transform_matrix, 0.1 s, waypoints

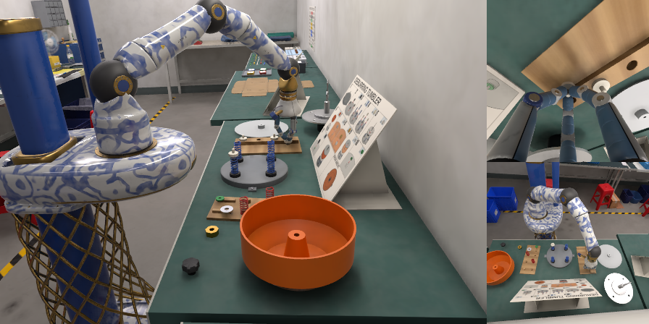R 502 399 45, -1 13 -99, -41 90 12, 5, tips 0 -10 147, 9 5 148, -9 5 147. Base. Camera 454 -873 506, -9 91 -40, 100 7 -6
matrix: -0.912 -0.410 -0.008 0.502 -0.408 0.904 0.130 0.399 -0.046 0.122 -0.991 0.045; gripper: 0.005; thumb: 0.000 -0.010 0.147; index: 0.009 0.005 0.148; middle: -0.009 0.005 0.147
base: 0.000 0.000 0.000

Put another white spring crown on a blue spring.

matrix: -0.912 -0.410 -0.008 0.502 -0.407 0.904 0.131 0.399 -0.047 0.122 -0.991 0.044; gripper: 0.000; thumb: 0.000 0.000 0.142; index: -0.003 -0.002 0.141; middle: 0.000 0.000 0.142
